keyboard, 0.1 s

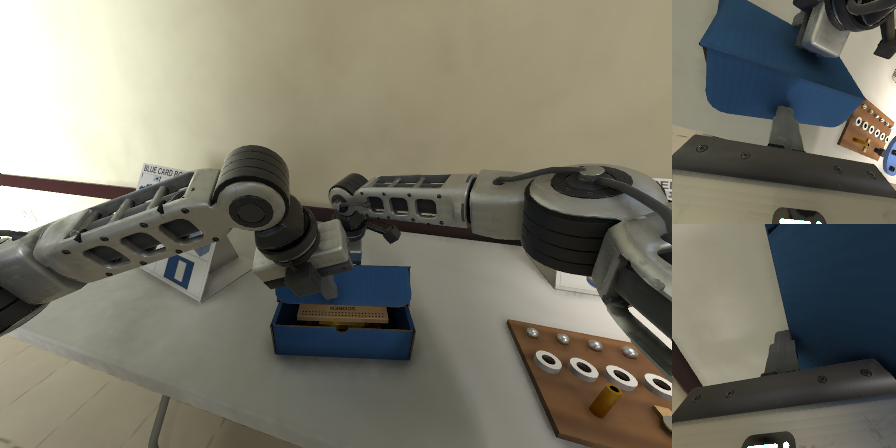R 28 332 469, 1 96 28, -4 28 -96, 0. L -10 246 294, 31 87 38, 95 -31 -5, 0. Base. Camera 411, 0 42 91, 100 0 0

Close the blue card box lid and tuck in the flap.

R> d1 i2 L> f10 w3 i1 l2
